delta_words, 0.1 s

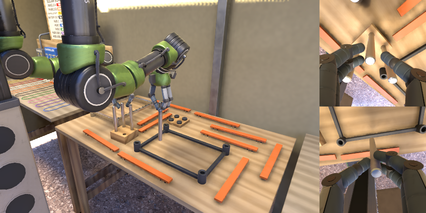R -3 312 752, 0 100 -4, 75 -3 -66, 4, tips 0 -10 144, 12 10 145, -12 11 146. L -189 392 981, 0 100 0, 99 0 12, 26, tips 0 22 145, 12 -21 147, -12 -21 147. Base. Camera 557, 0 38 92, 100 1 0

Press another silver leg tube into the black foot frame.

R right 0 close 4t500514494i500488495m500487494 L down 10 tipaway 0 open 1t500501500i500500500m500500500 B500500500
